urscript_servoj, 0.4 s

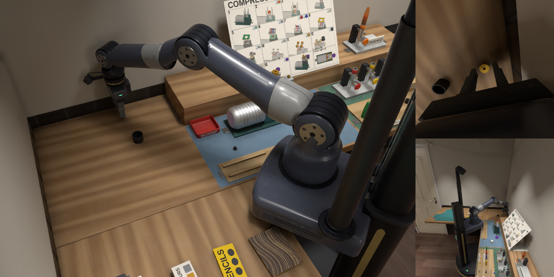R joints 2 79 28 0 73 -53, 726 -22 34, 0 1 -100, 77 -64 0, 37. Torso joints 580. Base. Camera -31 794 964, 32 -63 -71, -89 -46 1
servoj([0.0349, 1.3809, 0.4830, 0.0065, 1.2758, -0.9168])
rq_move(169)
set_torso([0.580])
set_base([0.000, 0.000, 0.0000])

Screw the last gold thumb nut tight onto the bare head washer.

servoj([0.0339, 1.3987, 0.4819, 0.0066, 1.2583, -0.9156])
set_base([0.000, 0.000, 0.0001])
